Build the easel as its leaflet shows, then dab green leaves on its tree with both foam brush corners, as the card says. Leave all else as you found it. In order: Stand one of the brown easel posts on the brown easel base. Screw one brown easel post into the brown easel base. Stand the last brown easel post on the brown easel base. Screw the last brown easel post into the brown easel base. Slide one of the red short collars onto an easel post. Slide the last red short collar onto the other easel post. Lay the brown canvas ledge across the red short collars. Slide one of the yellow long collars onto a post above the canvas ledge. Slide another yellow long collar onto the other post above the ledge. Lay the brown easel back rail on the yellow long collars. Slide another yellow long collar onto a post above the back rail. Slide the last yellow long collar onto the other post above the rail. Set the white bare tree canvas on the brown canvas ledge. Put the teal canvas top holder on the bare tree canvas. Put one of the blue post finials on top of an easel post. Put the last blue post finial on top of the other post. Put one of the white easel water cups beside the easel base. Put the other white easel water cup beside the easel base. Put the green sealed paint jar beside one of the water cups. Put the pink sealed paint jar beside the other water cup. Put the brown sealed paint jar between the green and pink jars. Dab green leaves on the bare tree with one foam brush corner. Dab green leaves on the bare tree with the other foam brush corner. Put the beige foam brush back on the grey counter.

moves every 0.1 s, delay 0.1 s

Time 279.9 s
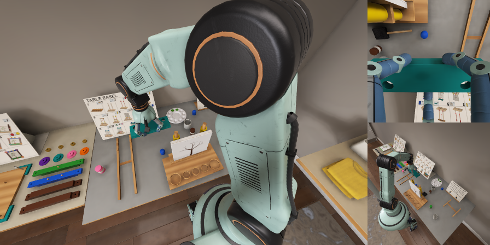C553 R463620334500600500401500516069t500460646i532515646m453526647e521516284 E483553

R559475501
R559478501
R554482501
R547486500
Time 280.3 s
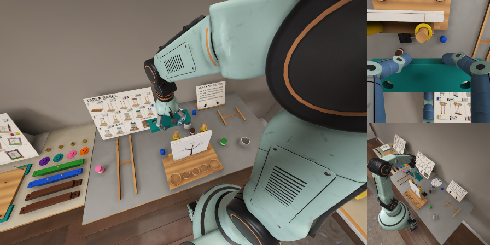C553 R489609334501600501401500516069t500460646i532515646m453526647e538508273 E483553

R534493500
R522498500
R511500500
hold
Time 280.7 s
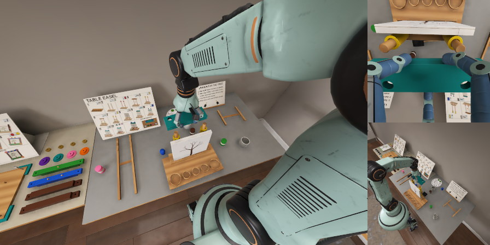C553 R505605335501600501401501516069t500460646i532515646m453526647e544506267 E483553

R500500500500500499500
hold
R500499499
R503500492
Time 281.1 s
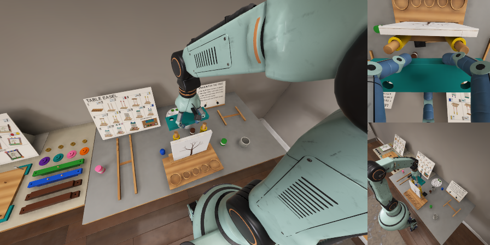C553 R506605334502600500401502516069t500460646i532515646m453526647e545506266 E483553

R507502483499500500500
R510503476498501500500
R511503474
R508504481499500500500
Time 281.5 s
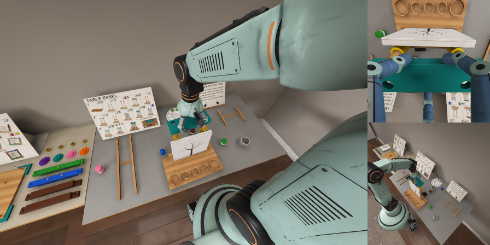C553 R509606328502600499401502517069t500460646i532515646m453526647e547506262 E483553

R504506490
R501504496
R501501499
hold
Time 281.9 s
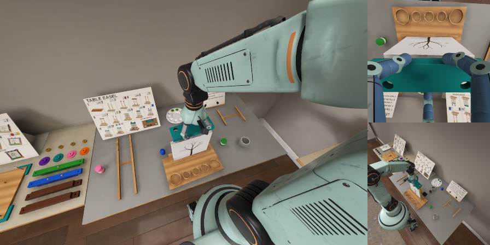C553 R511608322502600498401502517069t500460646i532515646m453526647e550505258 E483553

hold
hold
R499501500t499500500i496506500m513494499
R499503500
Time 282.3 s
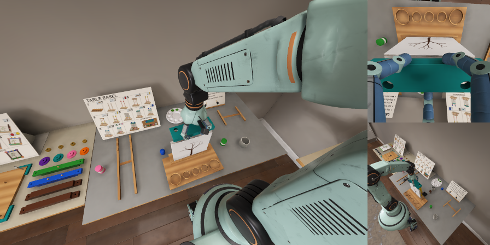C553 R511608322502600498401502517069t500460646i532515646m453526647e550505258 E483553

R500504500
R500505500i495504499m514492498
R500505499t500502499i493503499m515491498
R500506499t500504499i493499498m516491498
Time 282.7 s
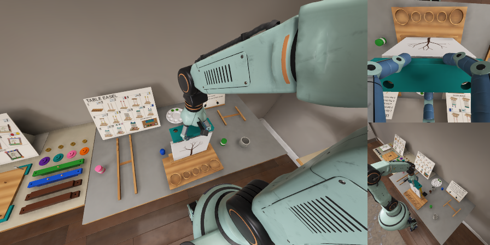C553 R511610322502600498401502517070t500459646i532515646m454526647e549505259 E483553

R500506500t500505499m517491498
R500505500i492499498
R500505500
R500505499
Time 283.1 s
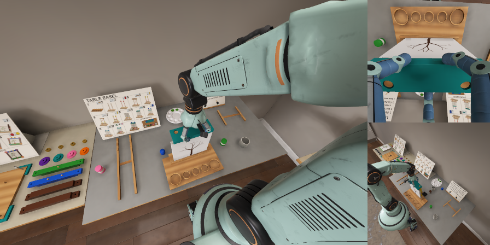C553 R511613322502600498401502517069t500460646i532514645m454526647e548505260 E483553

R500505499i493500499
R500505499
R500506500
R500506500
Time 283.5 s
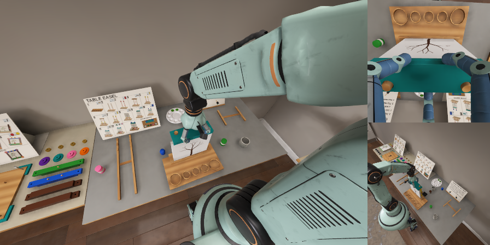C553 R511615322502600498401502517069t500460646i532514645m454526647e548506261 E483553

R500505499
R500505499
R500500500t500504499i494501499m516492498
R500498500i494502499
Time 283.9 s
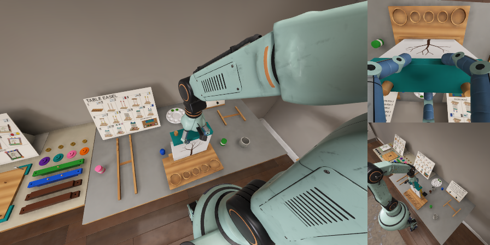C553 R511618322502600498401502517069t500460646i531514645m453526647e547506262 E483553

hold
hold
hold
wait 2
R500497499502500500500
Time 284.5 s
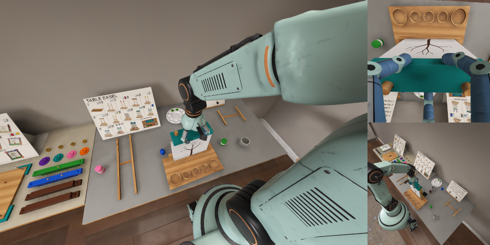C553 R511617322502600498401502517069t500460646i531514645m454526647e547506262 E483553

R500496498503500499500
R501497498t500503500m515491499
R500499499501500500500
R500499499i494502499
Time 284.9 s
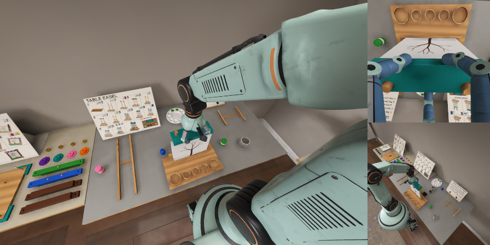C553 R511616322503600501402503517069t500460646i531514645m453526647e548505260 E483553

Rm515491498
Rt500502499i495503499
R500502499m514491498
R500504499i495503500
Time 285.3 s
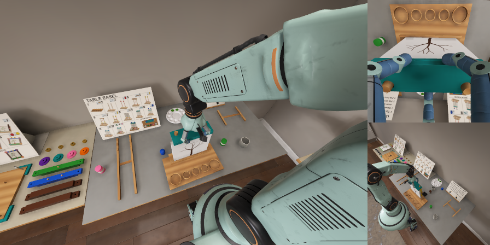C553 R511616322503600501402502517069t500460646i531514645m453526647e548505260 E483553

R500505499t500503500i494502500m515491499
R500506499t500504500i492501499m517490498
R500499500
hold
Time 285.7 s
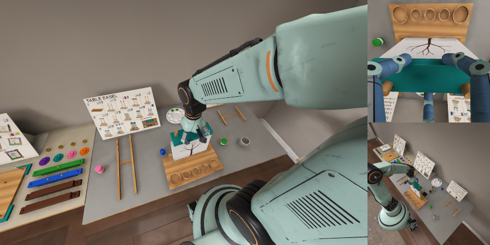C553 R511618322503600501402503517069t500460646i531514646m453526647e548506261 E483553

R500498499
Ri494500498m517491498
hold
hold
R500498499501500499500t500503499i494501499m516492498
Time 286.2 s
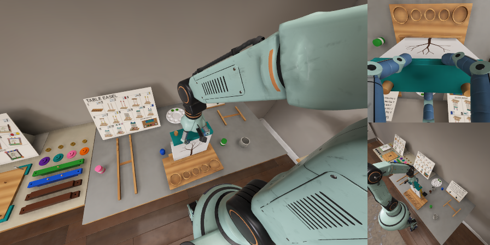C553 R511617322503600501402502517069t500460646i531514645m453526647e548506261 E483553

R500497500t500502500i496502500m515492499
R500497500501499499500t500501500m514493499
Ri497503500m513493499
R500499500500500500500
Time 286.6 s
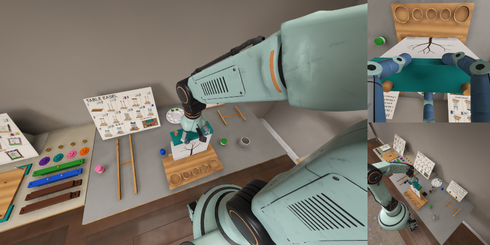C553 R511617322504600503401504517069t500460646i532514646m453526647e548506260 E483553

Rt500501500
hold
Rm512494499
R500499499
hold
R500500499
hold
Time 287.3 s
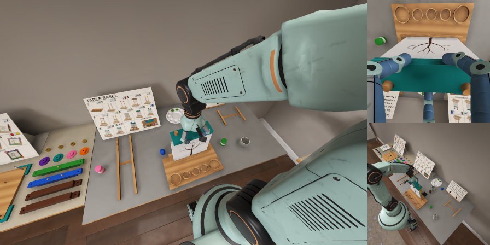C553 R511616322504600502402504517070t500460646i532515646m453526647e548505260 E483553

hold
R499499500i497502499
R499499501
R499499501
hold
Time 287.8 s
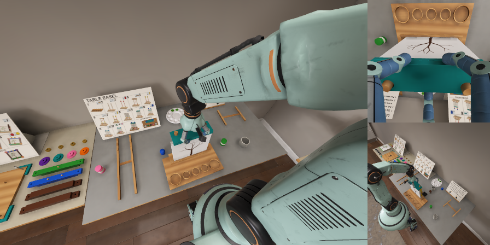C553 R511616322504600502402504517070t500460646i532514645m453526647e548506261 E483553

Rt500502499i496502500m513493499
Rm514493499
Ri495502500
R499499501t500503499m514492498
R499499502t500504499i494502499m515492498
hold
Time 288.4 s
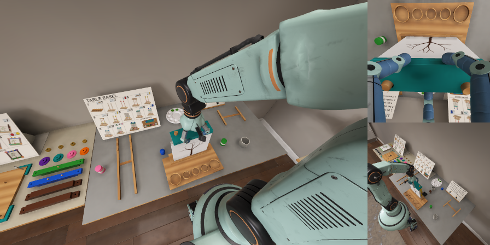C553 R511616322504600502402504517069t500459646i532514646m454525647e548506261 E483553

hold
R500500501
R500502501
R499504501
R499506501
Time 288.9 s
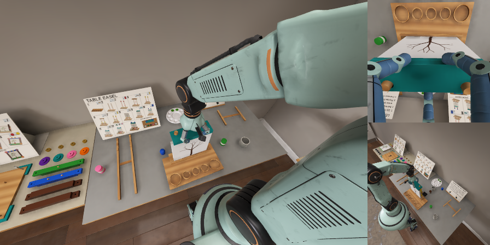C553 R511617323504600502402504517069t500459646i532514646m454525647e548506261 E483553

R500506501
R500506501
hold
hold
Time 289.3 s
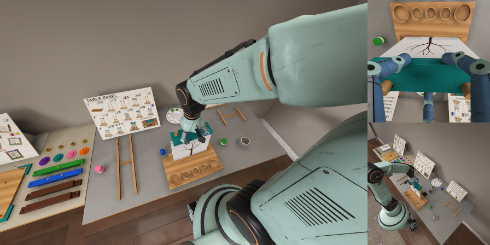C553 R511619323504600502402504517069t500459646i532513645m454525647e547506263 E483553

R500501501
hold
Rt500503500i495501500m512493499
Rt500501500i498501500m505497500
Rt500499500i501500500m499500500
Rt500497500i502502500m498502500
Rt500495500i504503500m496503500
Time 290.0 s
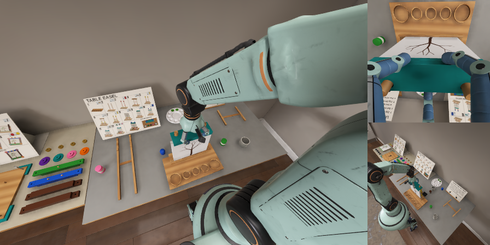C553 R511619323504600502402504517071t500458646i533513645m453526647e547506263 E483553

R500500501t500486500i517513501m490507500
Rt500485500i519516500m493505500
Rt500487500i513512500m499501500
R500500499t500497500i503505500m505497500
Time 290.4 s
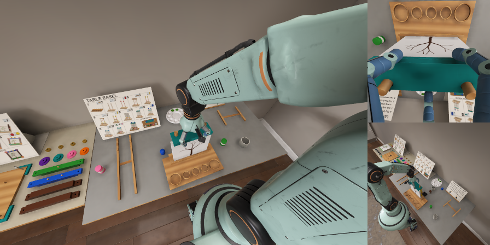C553 R511619323504600503402504517100t500444646i549526646m445531647e547506263 E483553

Rt500502501m506497500
hold
R500497498t500502500i499500500
R502488494
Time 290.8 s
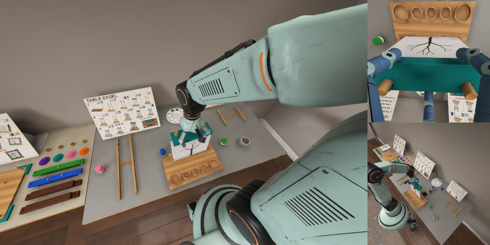C553 R511619323504600502401504517097t500444647i549528646m451528647e547506263 E483553

R503480490
R504475488
R500476491
R491483499
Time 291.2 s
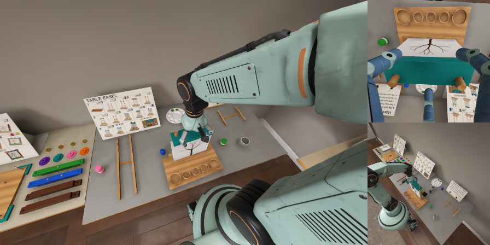C553 R512610318504600503401503517096t500444646i549528646m451528647e551505255 E483553

R479491511
R465497522
R455501528499501500500
R448507532
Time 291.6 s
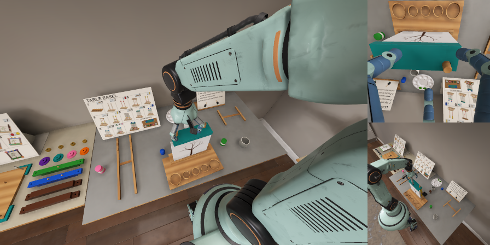C553 R500606324505600502402504517096t500444646i549528646m451528647e548505260 E483553

R447517532499500501500
R450530527
R458543519
R468555510500500502500
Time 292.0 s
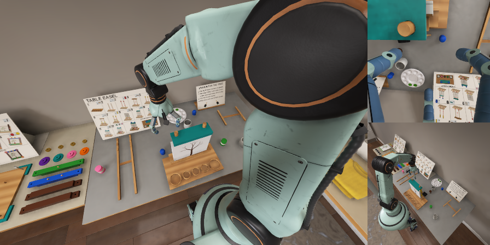C553 R480613335505600500402505517096t500444646i549528646m451528647e530511279 E483553

R477562502499499502500
R483565497500495502500
R487566496501491503500
R492566495501488503500
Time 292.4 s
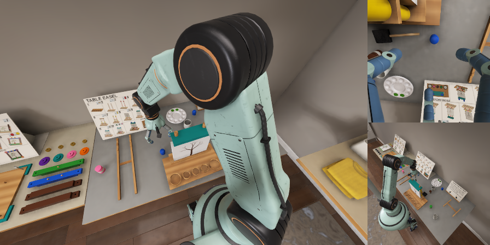C553 R468643337503600499401503512096t500444646i549528646m451528647e515522292 E483553

R497564494500488503500
R501558495500491502500
R503550496501494501500
R502535497501497501500
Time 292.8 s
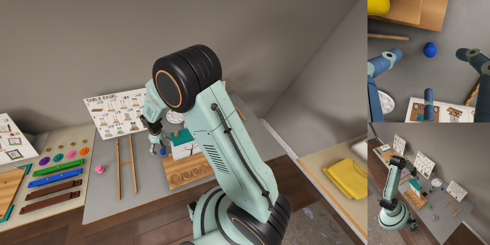C553 R466667335501600499400501498096t500444646i549528646m451528647e504535302 E483553

R501521497
R501509499
hold
hold
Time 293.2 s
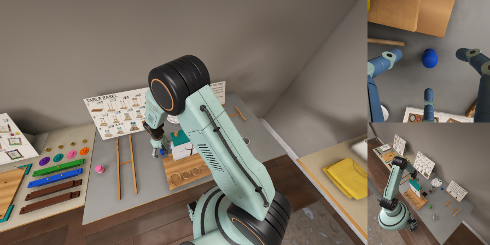C553 R467678335500600500400500496096t500444646i549528646m451528647e500541306 E483553

hold
Rt500508500i491495500m508495500
Rt500510500i489494500m510494500
Rt500509500i489494500m510494500
Rt500511500i490494500m510494500
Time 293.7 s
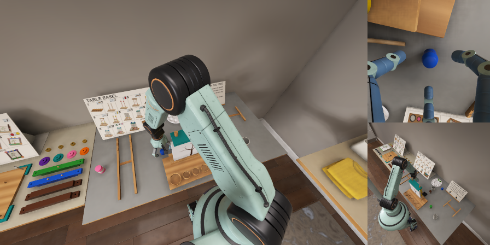C553 R467678335500600500400500496079t500452646i541524646m458524647e500541306 E483553

Rt500511500i490494500m510494500
Rt500511500i491495500m510494500
Rt500503500i496497499m505497499
Rt500502500i498499500m502499500
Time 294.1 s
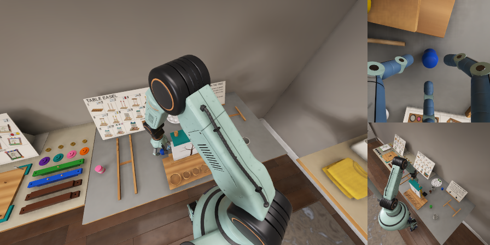C553 R467678335500600500400500496054t500465646i530518647m469517647e500541306 E483553

Rt500504499i495497499m505497498
Rt500502500i499499500m501499500
Rt500504499i495497499m506497499
Rt500500501i501501501m499501501
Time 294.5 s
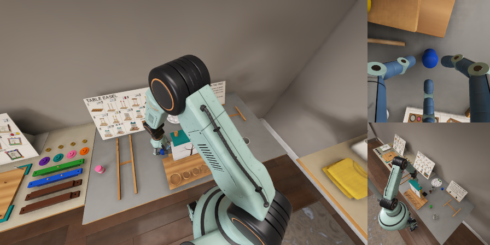C553 R467678335500600500400500496048t500467646i527516646m473515646e500541306 E483553

R500503499
R499510498
R499516498
R499521499500500501500
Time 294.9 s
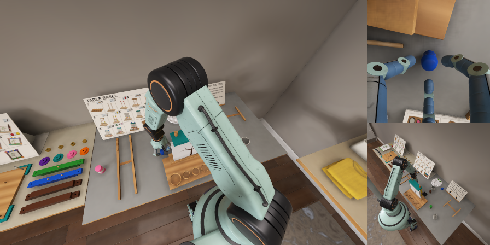C553 R466681334500600500400500496049t500467647i528516647m472516647e499542306 E483553

R500522500
R500519500
R500513500
R500506500
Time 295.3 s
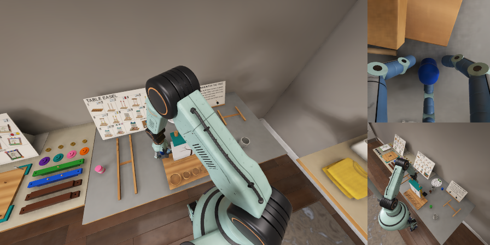C553 R466690334500600500400500496049t500467647i528516647m472516647e496548309 E483553

hold
hold
Rt500504500i497498500m503498500
Rt500506500i495497500m504497500
Rt500506500m504497500
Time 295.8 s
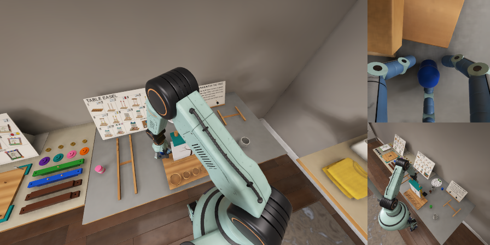C553 R466690334500600500400500496048t500468647i527516647m472516647e495550310 E483553

Rt500506500i495497500m504498500
Rt500506500i495497500m505498500
Rt500506500i495497500m505498500
Rt500506500i495497500m505497500
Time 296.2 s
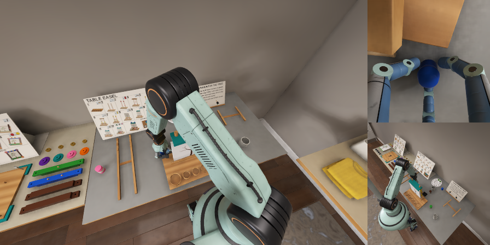C553 R466690334500600500400500496036t500475647i522513647m477513647e495550310 E483553

Rt500506500i495497500m505497500
Rt500503499i497498499m502498499
Rt500505497i493496496m507496496
Rt500509495i489493494m511493494
Rt500510495i489493494m512493494
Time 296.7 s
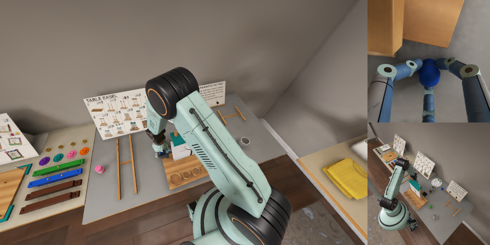C553 R466690334500600500400500496027t500480647i518511647m480512647e495550310 E483553

hold
R500494500t500509496
R500486500
R500483500m511493495
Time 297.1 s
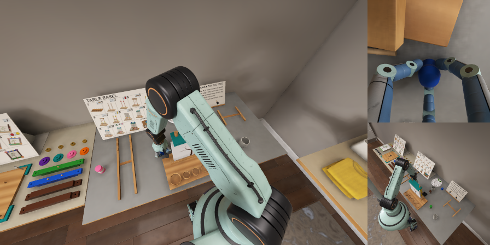C553 R466689334499600500400500496026t500480646i518511647m481512646e496549309 E483553

R500484500
R500490500
R500496500
hold
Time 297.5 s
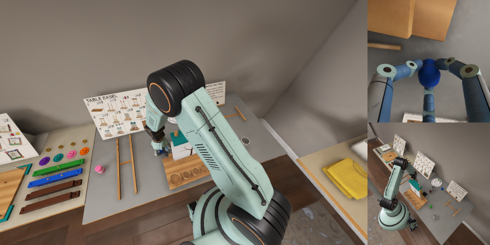C553 R466683334499600500400499496026t500480646i518511647m481511646e498544307 E483553

hold
R500490500500501500500
R500478500500502500500
R500463500500505499500
R500451501500507499500
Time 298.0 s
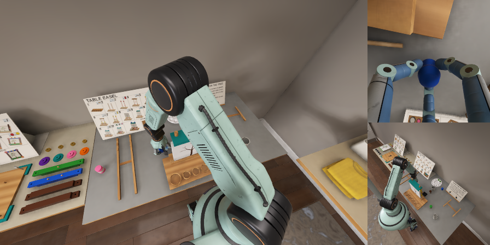C553 R466678334499600500400499497026t500480646i518511647m481511646e500541305 E483553

R501441503500509499500
R504437503500510499500
R508436504500508499500
R512435504500505499500
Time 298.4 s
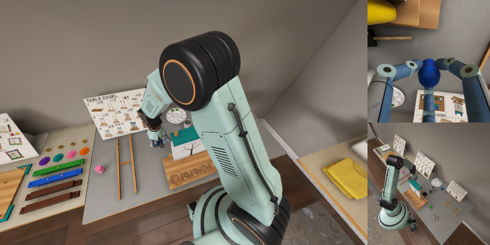C553 R467654335500600501401500510026t500480646i518510646m481511646e510526296 E483553

R517437502
R522437500500501500500
R527442493500501500500
R532448485
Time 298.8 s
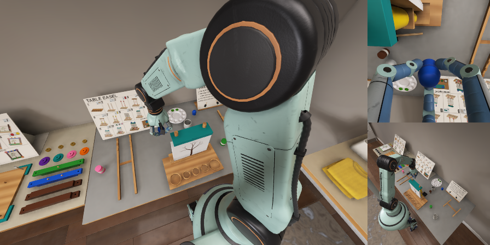C553 R475625335500600501401500515026t500480646i518510646m481511646e525514284 E483553

R533460477
R532473473500501500500
R525487477
R516497485
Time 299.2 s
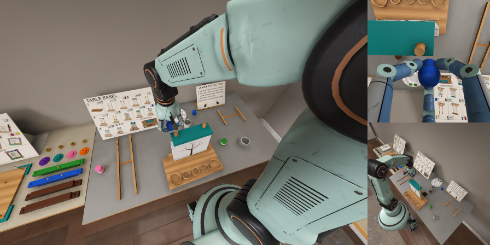C553 R489607326499600502401499516026t500480646i518510646m481511646e542507267 E483553

R507501493
hold
hold
hold
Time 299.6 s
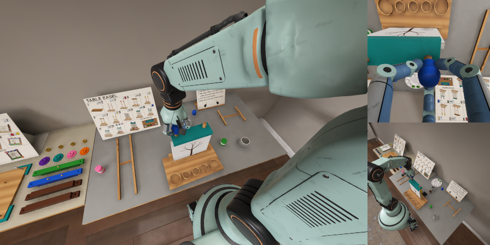C553 R493606322500600502401499517026t500480646i518510646m481511646e545506263 E483553

R500501500
R501503501
R501505502
R500505502500500501500
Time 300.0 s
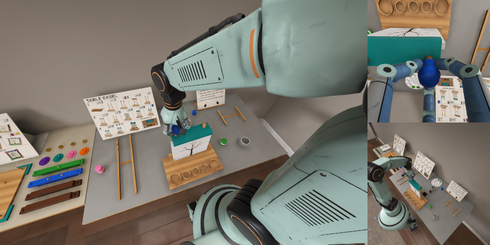C553 R493607323500600501401500516026t500480646i518510646m481511646e545506264 E483553

R500505501
R500505500
R500506500
R500506500
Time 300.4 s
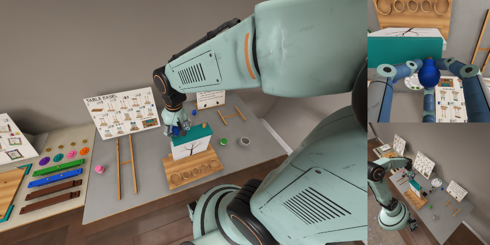C553 R493610323499600501401499516026t500480646i518510646m481511646e544506265 E483553

R500505500
R500505500
R500506500
R500506500
